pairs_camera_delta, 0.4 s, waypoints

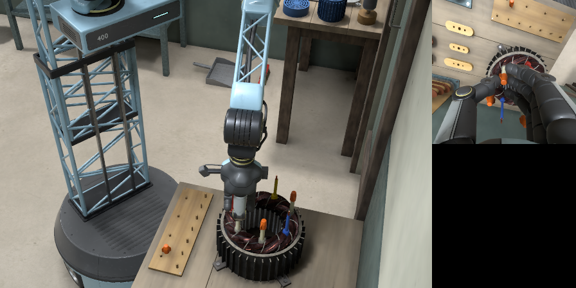R 60 168 1449, -1 74 67, 6 -67 74, 12, tips 0 -18 176, 30 11 176, 0 17 178, -30 12 176. Base. Camera 2140, 1 -73 -68

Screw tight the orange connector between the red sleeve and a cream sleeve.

position x=+1 y=-4 z=-2 rotation rx=-0.1 ry=+11.4 rz=+10.6 grip=+4 thumb thumb_x=+0 thumb_y=-2 thumb_z=-1 index index_x=+0 index_y=+4 index_z=+0 middle middle_x=+0 middle_y=+4 middle_z=+0 ring ring_x=+0 ring_y=+4 ring_z=+0 | base forward=+0 left=+0 turn_left=+0.0
